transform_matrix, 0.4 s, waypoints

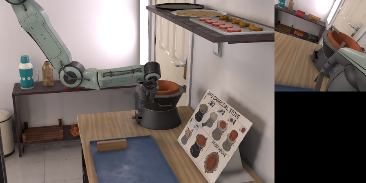R 587 -60 189, -17 8 -98, 44 90 0, 52, tips 19 8 149, 20 104 150, 8 54 76, -13 52 67. Base. Camera 57 -1643 860, 29 90 -33, 95 -30 0
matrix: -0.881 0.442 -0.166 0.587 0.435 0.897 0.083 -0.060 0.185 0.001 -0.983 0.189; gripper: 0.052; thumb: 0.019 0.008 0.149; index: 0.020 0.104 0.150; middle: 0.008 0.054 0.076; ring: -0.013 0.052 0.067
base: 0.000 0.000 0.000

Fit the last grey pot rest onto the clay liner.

matrix: -0.601 0.792 -0.108 0.713 0.779 0.611 0.144 -0.025 0.180 0.003 -0.984 0.236; gripper: 0.036; thumb: 0.022 0.046 0.143; index: 0.023 0.066 0.144
